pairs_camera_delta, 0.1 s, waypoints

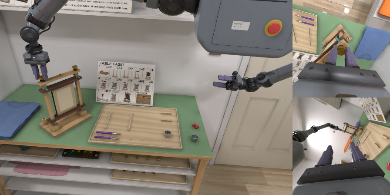R 417 -96 1126, -99 -11 -10, -14 47 87, 56. L -516 -102 952, -5 85 53, -100 -4 -3, 27. Base. Camera 1593, 5 -85 -52

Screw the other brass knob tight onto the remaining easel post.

R: position x=+0 y=+0 z=+0 rotation rx=+0.1 ry=+0.0 rz=+0.0 | L: position x=+0 y=+0 z=-1 rotation rx=-2.7 ry=+41.2 rz=+25.6 grip=-27 | base forward=+0 left=+0 turn_left=+0.0
